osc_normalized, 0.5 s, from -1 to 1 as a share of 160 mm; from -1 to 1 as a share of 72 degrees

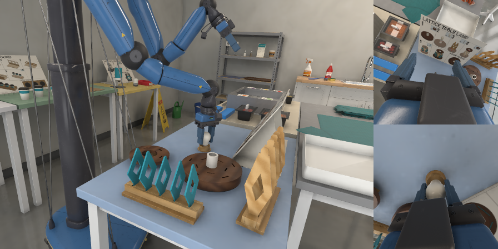R 498 22 45, 0 1 -100, 71 70 0, 44. L 581 200 436, 65 -2 -76, -3 -100 0, 94. Camera 580 -894 409, -17 94 -31, 98 20 7

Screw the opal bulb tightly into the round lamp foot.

[0.028, -0.072, 0.215, 0.001, -0.002, 0.021, 0.15, 0.000, 0.000, 0.000, 0.000, 0.000, 0.000, -1.00]
